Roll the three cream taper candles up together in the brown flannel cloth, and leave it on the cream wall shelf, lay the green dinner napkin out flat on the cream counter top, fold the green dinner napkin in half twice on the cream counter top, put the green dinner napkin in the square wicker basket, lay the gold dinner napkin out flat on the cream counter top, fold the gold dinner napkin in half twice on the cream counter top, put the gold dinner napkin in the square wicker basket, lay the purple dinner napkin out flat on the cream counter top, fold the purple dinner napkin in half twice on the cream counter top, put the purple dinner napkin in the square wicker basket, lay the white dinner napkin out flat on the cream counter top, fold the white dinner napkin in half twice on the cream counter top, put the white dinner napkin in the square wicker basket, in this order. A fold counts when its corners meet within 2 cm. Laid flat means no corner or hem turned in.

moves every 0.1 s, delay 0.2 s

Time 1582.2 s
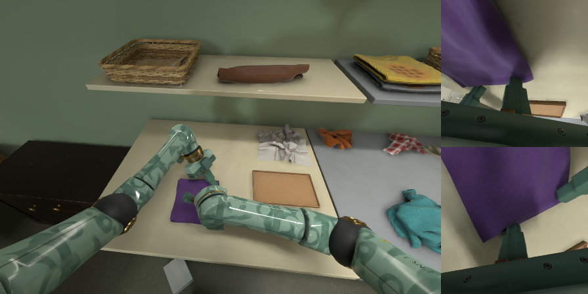C546 R497648317507593537511462592000e562600277 L490647339547581465560500580000e436599292 E506546

hold
hold
R501502500 L500500500
hold
R500503499 L500501500
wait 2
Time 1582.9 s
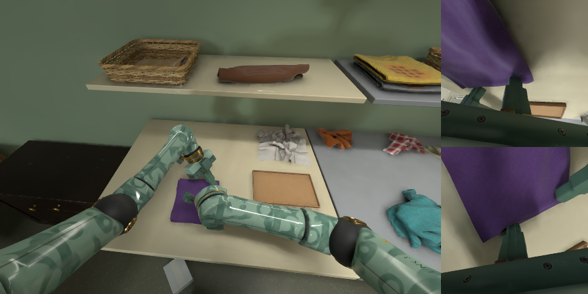C546 R497648317507593537511462592000e562600277 L490648339547581465560500580000e436599292 E506546

L500500501
L500500503
L500499504
L500500504
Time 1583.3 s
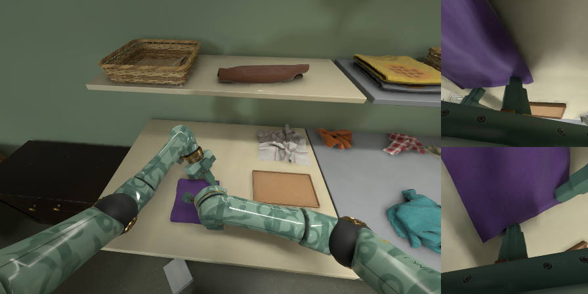C546 R497648317507593537511462592000e562600277 L490648339547581465560500580000e437599292 E506546

L500500505
L500499505
L500499504
L500500503
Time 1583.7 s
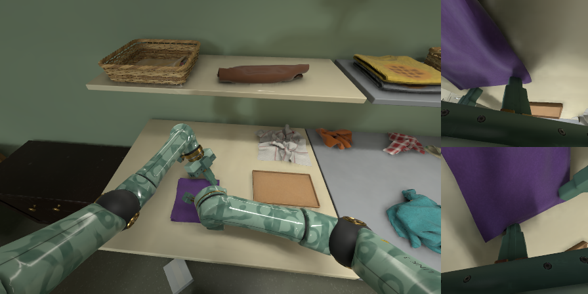C546 R497648317507592537511462592000e562600277 L490648341547581465560500580000e438597294 E506546

L500500502
hold
hold
R501502500501500499500 L499496500
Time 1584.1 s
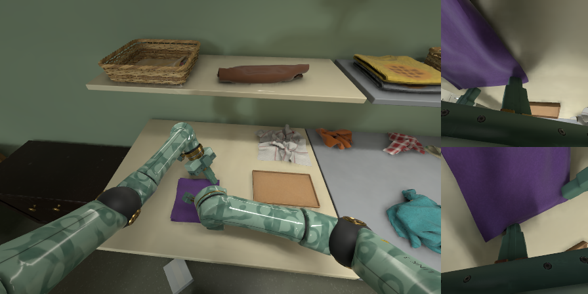C546 R497648317507593537511462592000e562600277 L490648342547581465560500580000e439596295 E506546

R500502499503500499500 L499491500
R500502499504500499500 L500489499
R501502499505500499500 L500490497
R501502499505500499500 L500493495499502499500
